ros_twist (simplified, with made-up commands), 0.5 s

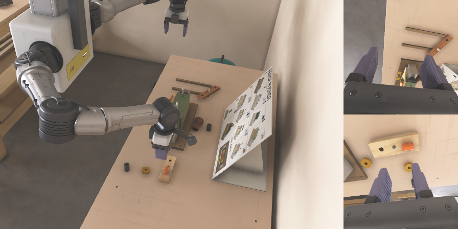R 531 -307 111, 0 0 -100, -1 -100 0, 38. L 420 321 249, 0 0 -100, 100 -1 0, 75. Base. Camera 716 -1164 989, -15 76 -63, 97 24 6

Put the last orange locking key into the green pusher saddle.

right_twist: {linear: {x: 0.005, y: -0.030, z: -0.060}, angular: {x: 0.00, y: 0.00, z: 0.00}}
right_gripper: {position: 0.038}
left_twist: {linear: {x: 0.000, y: 0.000, z: 0.000}, angular: {x: 0.00, y: 0.00, z: 0.00}}
left_gripper: {position: 0.075}
cmd_vel: {linear: {x: 0.000, y: 0.000}, angular: {z: 0.000}}
